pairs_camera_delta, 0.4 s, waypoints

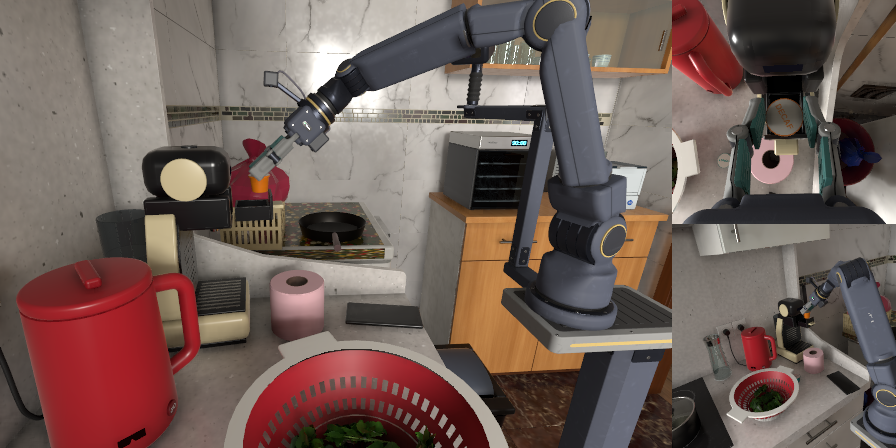R -136 -99 628, -73 68 5, -22 -31 92, 38. Camera 412, 2 -95 -31

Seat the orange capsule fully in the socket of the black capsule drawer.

position x=-14 y=+35 z=+9 rotation rx=+0.0 ry=+0.0 rz=+0.4 grip=-9
